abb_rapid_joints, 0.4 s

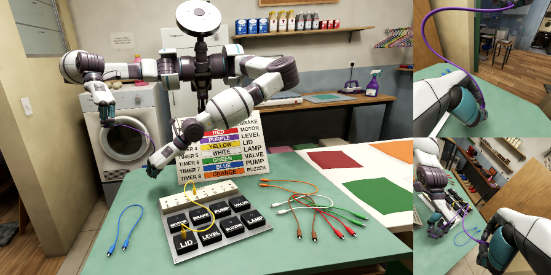R joints 133 83 -108 119 83 -60 9, 616 -415 304, 5 -12 -99, 90 45 -1, 0, tips 24 44 134, 27 72 135, 9 56 82. L joints 107 14 -113 95 86 -22 52, 590 -277 82, -42 -36 -83, -73 68 7, 0, tips 21 -44 153, 24 -71 154, 9 -55 79. Torso joints 511. Base. Camera 1442 -127 536, -93 8 -35, 11 99 -7
T_ROB_R: MoveAbsJ [133.5,83.4,-107.6,118.8,83.2,-59.8,9.2], vmax, fine, tool0;
T_ROB_R: g_MoveTo 0.0;
T_ROB_R: Set_thumb [23.6,44.4,133.9];
T_ROB_R: Set_index [27.2,71.9,135.1];
T_ROB_R: Set_middle [8.9,55.6,81.7];
T_ROB_L: MoveAbsJ [107.4,13.8,-112.6,94.8,86.1,-22.3,52.0], vmax, fine, tool0;
T_ROB_L: g_MoveTo 0.0;
T_ROB_L: Set_thumb [21.2,-44.0,152.5];
T_ROB_L: Set_index [24.3,-70.9,154.4];
T_ROB_L: Set_middle [8.8,-55.0,79.0];
Set_torso [510.7];
Set_base [0.0,0.0,0.0];

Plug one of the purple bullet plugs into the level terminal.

T_ROB_R: MoveAbsJ [126.3,85.1,-113.3,120.0,78.7,-48.6,12.7], vmax, fine, tool0;
T_ROB_R: g_MoveTo 0.3;
T_ROB_R: Set_thumb [24.6,48.9,132.0];
T_ROB_R: Set_index [28.2,66.4,132.6];
T_ROB_R: Set_middle [8.9,55.6,80.7];
T_ROB_L: MoveAbsJ [116.6,17.5,-111.3,104.7,73.2,-29.2,73.4], vmax, fine, tool0;
T_ROB_L: Set_thumb [23.4,-62.5,146.0];
T_ROB_L: Set_index [27.3,-52.7,147.2];
T_ROB_L: Set_middle [8.8,-55.0,78.9];
Set_torso [509.6];
